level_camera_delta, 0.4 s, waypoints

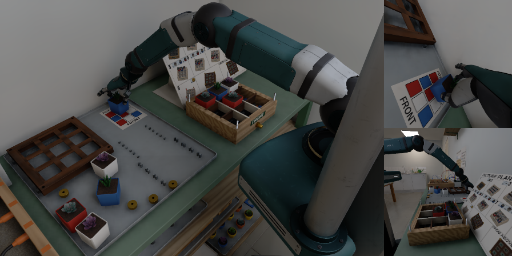R -267 673 949, 10 97 20, -91 1 40, 69, tips 17 42 122, 27 143 97, 3 109 125. Base. Camera 730, -1 65 76, 100 1 0

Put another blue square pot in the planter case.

R504500507528462485485t500505498i500500500m501494501 B500500500
